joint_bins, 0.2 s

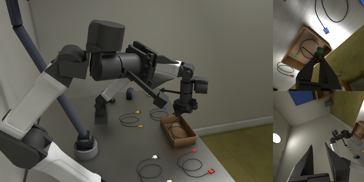R joints -1 -38 82 57 59 -89, 281 -254 1283, 85 50 -17, -20 2 -98, 40. L joints 26 43 53 80 89 -29, 453 128 883, 5 -5 -100, 82 58 1, 16. Camera 127 -738 1484, 12 88 -46, 99 -13 1

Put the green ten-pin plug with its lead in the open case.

128 128 128 128 128 128 136 132 131 131 127 128 131 20
